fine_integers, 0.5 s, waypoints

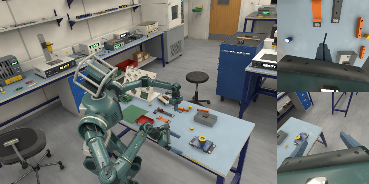R 536 -221 1072, 82 6 -57, 8 -100 0, 110. L 519 318 920, -1 0 -100, 71 71 -1, 3. Base. Camera 533 -1026 1883, -20 85 -50, 98 16 -12
53613,-22116,107151,-27528,-1094,-14389,11000,51899,31830,92036,-11998,-28945,82,304,0,0,0

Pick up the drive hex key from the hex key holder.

53609,-22093,107165,-27528,-1096,-14391,11000,51899,31853,92031,-12001,-28934,102,12,1,1,1504
